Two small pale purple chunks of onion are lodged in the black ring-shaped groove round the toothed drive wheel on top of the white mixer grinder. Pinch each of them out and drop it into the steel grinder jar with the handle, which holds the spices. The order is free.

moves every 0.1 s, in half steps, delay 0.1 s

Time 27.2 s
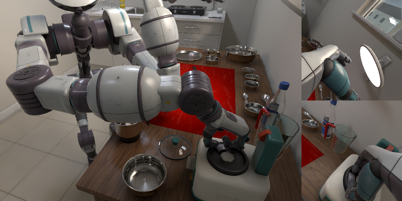C533 R555614358499600507600501495013t524535633i526582635m509554593e418568371 L560519454580523444442500418119t521513652i530370654m506370654e521616436

R497484503500496500500
R493484504500492500500
R489490507500488500500
R476496512500478498500
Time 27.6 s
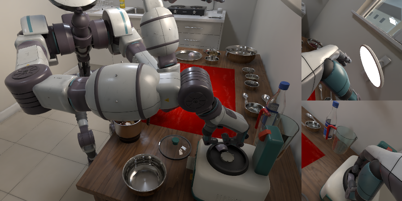C533 R554611359499600507600501499013t524535633i526582635m509554593e417567371 L560519454580523444442500418119t521513652i530370654m506370654e521616436

R467500516501470498500
R472508511502474500500
R487512505502484500500
R497514503
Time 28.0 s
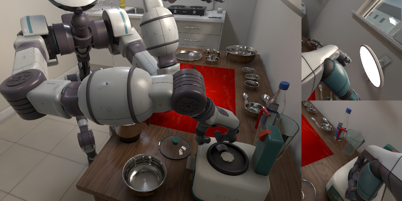C533 R549612361499600507599500516013t524535633i526582635m509554593e414570369 L559519454580523444442500418119t521513652i530370654m506370654e521616436

R500512498
R501508494
R502504491
R502502491
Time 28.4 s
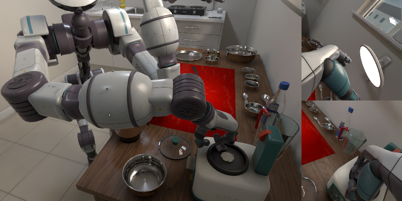C533 R549614361499600507598500517013t524535633i526582635m509554593e414572370 L560519454580523444442500418119t521513652i530370654m506370654e521616436

R502500491
R502500491
R500502492
R500502492
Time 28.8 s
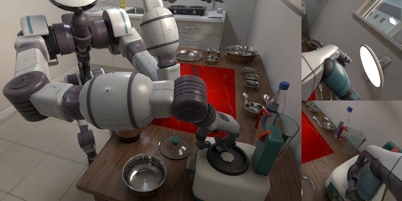C533 R549614359499600507598500517013t524535633i526582635m509554593e415572370 L560519454580523444443500418119t521513652i530370654m506370654e521616436

R500500492t500499500
R501498496
R501492498i499500500e502486500
R500478500
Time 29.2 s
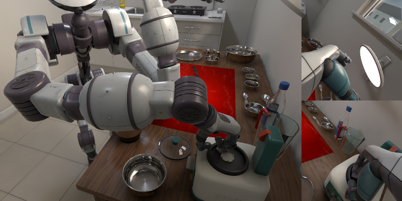C533 R549614358499600507598500517013t524534633i526582635m509554593e415572370 L560519454580523444443500418119t521513652i530370654m506370654e521616436

R500462500
R499450502
R500446500
R500464500
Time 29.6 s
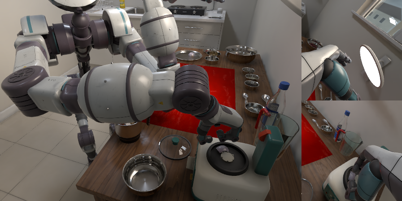C533 R549605358499600507598500517013t524534633i526582635m509554593e415568370 L560519454580523444443500418119t521513652i530370654m506370654e521616436

hold
hold
hold
hold
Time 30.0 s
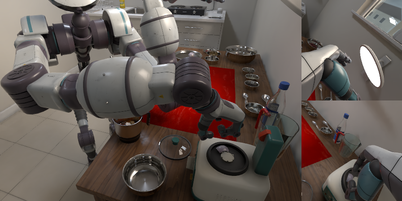C533 R549603358499600507598500517013t524534633i526582635m509554593e416566370 L560519454580523444442500418119t521513652i530370654m506370654e521616436

hold
hold
hold
hold
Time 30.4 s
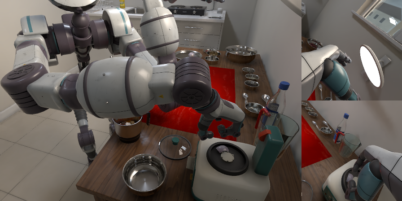C533 R549603358499600507598500517013t524534633i526582635m509554593e416566370 L560519454580523444443500418119t521513652i530370654m506370654e521616436

Rt500500502i500501502
Rt501493509i498510511
Rt501479518i496527518
Rt501463518i497537515
Rt499465511i499531507
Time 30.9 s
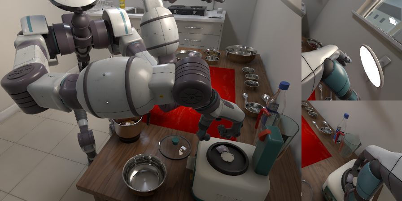C533 R549603358499600507598500517036t525521647i522601651m509554593e416566370 L560519454580523444442500418119t521513652i530370654m506370654e521616436

Rt499477502i500521499
Rt497487498i500509498
Rt497493498
hold
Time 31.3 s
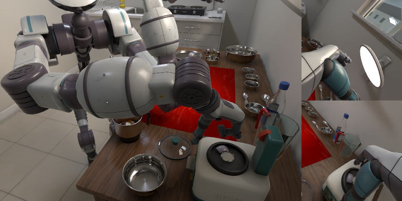C533 R549603358499600507598500517081t523489653i522627654m509554593e416566370 L560519454580523444442500418119t521513652i530370654m506370654e521616436

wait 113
Rt500506501i500498500
Rt500509501i500494501
Rt500511501i500492501
R502500500t500511500i500493499
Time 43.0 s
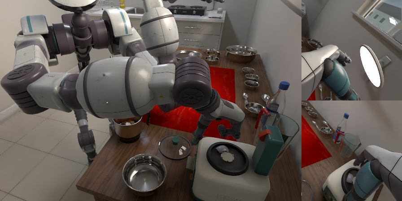C533 R549603358499600507598500517075t522492653i522621655m509554593e416566370 L560519454580523444442500418119t521513652i530370654m506370654e521616436

Rt499511500i499496498
Rt499511500
Rt500511500i500496499
Rt500511500i500493500
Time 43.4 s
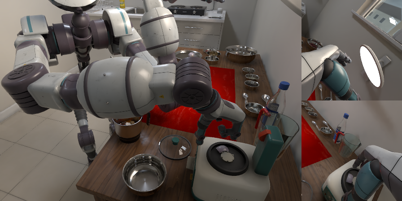C533 R549603358499600507598500517057t521506653i521612655m509554593e416566371 L560519454580523444443500418119t521513652i530370654m506370654e521616436

Rt500511500i500490500
Rt500510500i500489500
Rt500509500i500489500
Rt500508500i500489500
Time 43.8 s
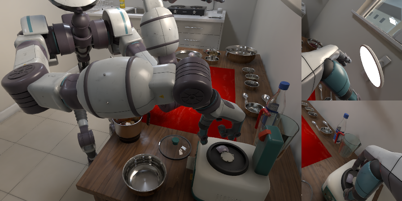C533 R549603358499600507598500517039t521519653i521602655m509554593e416566371 L560519454580523444443500418119t521513652i530370654m506370654e521616436

Rt500508500i500489500
Rt501500500i500497500
Rt501508498i501490498m500500497
Rt500499500i500498500m500500501
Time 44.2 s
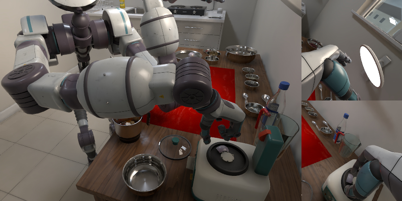C533 R549603358499600507598500517025t521527653i522590655m509554593e416566371 L560519454580523444442500418119t521513652i530370654m506370654e521616436

Ri500499500m500500501
Rt500506499i501494499m500500499
Rt500500501i500500501m500500501
Rt500503500i500498500m499500500
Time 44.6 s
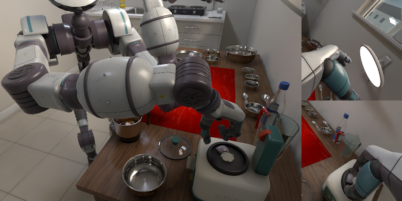C533 R549603358499600507598500517022t521528653i522586654m509554592e416566371 L560519454580523444442500418119t521513652i530370654m506370654e521616436

R502500500t499498501i499503501
R504500499t500499500
R504502499i500502500m500500501
R506502499
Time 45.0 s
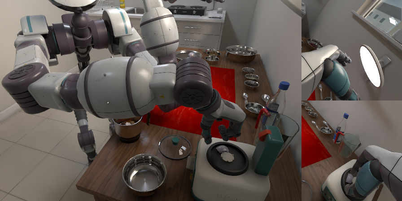C533 R550603358499600507599500517020t521530653i522586655m508554592e417566371 L560519454580523444442500418119t521513652i530370654m506370654e521616436

R506502499
R506502499
R505502497
R507502496
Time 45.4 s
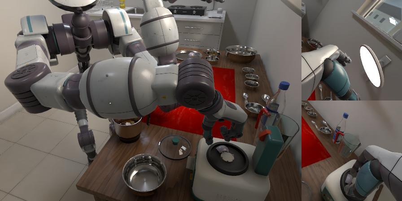C533 R551603357499600507598500517021t521529653i523587655m508554593e418566371 L560519454580523444443500418119t521513652i530370654m506370654e521616436

R507502496
R508504498502500501500
R508504498
R508504498
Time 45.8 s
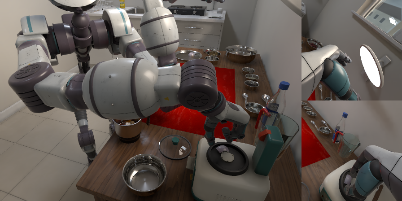C533 R552603357499600508598500517021t521529653i523587655m508554593e420566373 L560519454580523444443500418119t521513652i530370654m506370654e521616436

R508504498
R505504497
R505504497
R505504497
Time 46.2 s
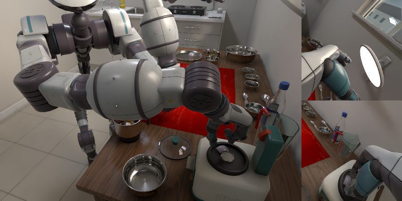C533 R554604356498600508598500517021t521529653i523587655m508554593e422567374 L560519454580523444443500418119t521513652i530370654m506370654e521616436

R508504498
R506506499
R506506499
R504506499
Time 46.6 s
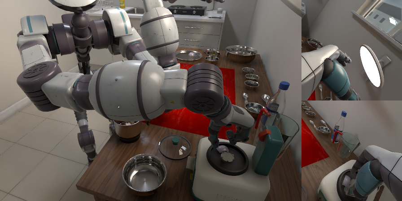C533 R555605356498600508598500517021t521529653i523587655m508554593e424567375 L560519454580523444443500418119t521513652i530370654m506370654e521616436

R504506499
R502506500
R500506500
R500504500
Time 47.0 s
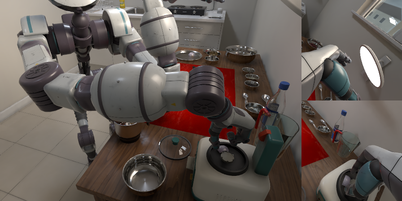C533 R556606356498600508598500517021t521529653i523587655m508554593e425568375 L560519454580523444443500418119t521513652i530370654m506370654e521616436

hold
hold
hold
R500504500501500498500
R500508500e493504498
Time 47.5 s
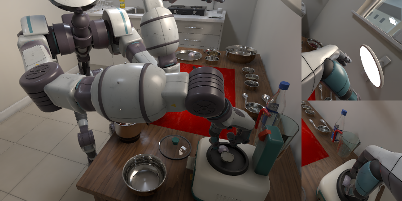C533 R556607356498600508598500517021t521529653i523587655m508554593e425568375 L560519454580523444442500418119t521513652i530370654m506370654e521616436

R498514500501500498500e493504496
R500514500
R500514500
R500512500
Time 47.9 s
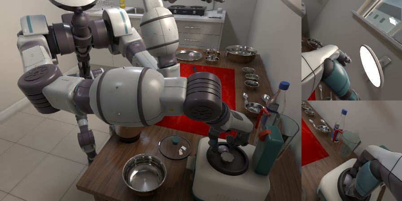C533 R556610356500600509598499517021t521529653i523587655m508554593e424569375 L560519454580523444442500418119t521513652i530370654m506370654e521616436

R500510500
R500510500
R500508500
R500508500
